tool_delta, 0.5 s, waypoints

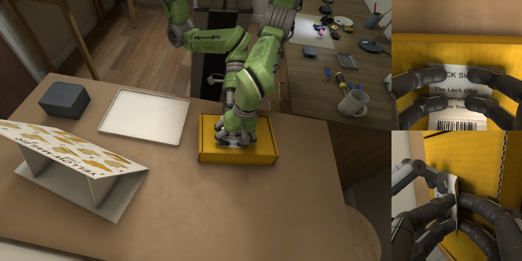R 152 545 427, -2 64 -77, 1 77 64, 0, tips 18 -7 146, 18 8 146, -18 6 147, -18 -8 146. L 151 571 355, -1 100 0, -100 -1 2, 20, tips 18 18 130, 18 -18 130, -18 -17 130, -18 17 130. Base. Camera 642, 5 82 56, 100 -6 0

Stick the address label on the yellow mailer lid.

R500496501477500500531t500481500i500518500m500523499r500481500 L499499505500499500501t500501500i500500502m500498503r500502502 B500500500
